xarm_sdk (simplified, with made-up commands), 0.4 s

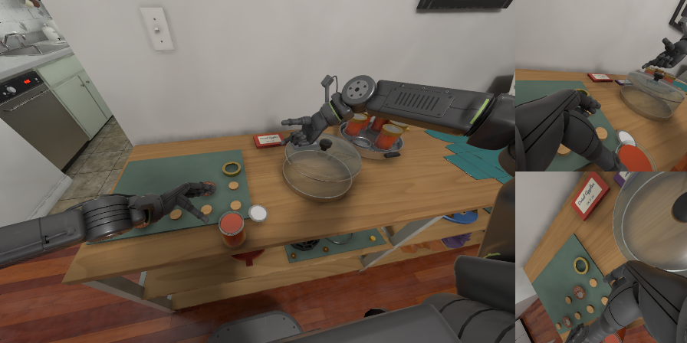R 540 -172 1001, 2 99 -17, 34 -17 -93, 60, tips 13 -10 103, 13 87 104, 5 37 62, -8 34 55, -18 33 50. L 416 61 896, -16 -81 -56, -98 18 1, 81, tips 13 11 103, 17 -89 104, 3 -89 106, -11 -90 102, -23 -87 86. Base. Head -11 45. Camera 133 -15 1276, 69 -13 -71, -19 -98 0
right.set_servo_cartesian([539.6, -172.5, 1000.7, -100.5, -19.7, 2.6])
right.set_gripper_position(632)
right.move_thumb(12.7, -10.5, 103.2)
right.move_index(12.7, 87.4, 104.4)
right.move_middle(5.2, 36.6, 62.2)
right.move_ring(-8.1, 33.6, 55.5)
right.move_little(-18.2, 32.9, 50.3)
left.set_servo_cartesian([415.7, 61.0, 895.6, 178.7, -56.1, -99.6])
left.set_gripper_position(850)
left.move_thumb(12.5, 10.7, 103.2)
left.move_index(17.3, -89.2, 104.2)
left.move_middle(3.4, -89.4, 105.5)
left.move_ring(-10.9, -90.3, 102.1)
left.move_little(-23.2, -87.4, 86.0)
base.move(0.0, 0.0, 0.0)
head.move(-11.0, 44.9)

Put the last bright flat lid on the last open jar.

right.set_servo_cartesian([539.6, -172.6, 1000.7, -100.4, -19.7, 2.6])
right.set_gripper_position(633)
right.move_index(12.7, 89.1, 103.7)
right.move_middle(5.1, 36.6, 62.2)
right.move_ring(-8.2, 33.6, 55.0)
right.move_little(-18.0, 32.9, 50.3)
left.set_servo_cartesian([440.3, 6.8, 925.2, 179.0, -19.8, -94.5])
left.move_thumb(12.5, 10.8, 103.4)
left.move_middle(3.5, -89.2, 105.4)
left.move_ring(-10.9, -90.5, 102.0)
left.move_little(-22.9, -86.8, 86.6)
base.move(-0.1, 0.2, 0.0)
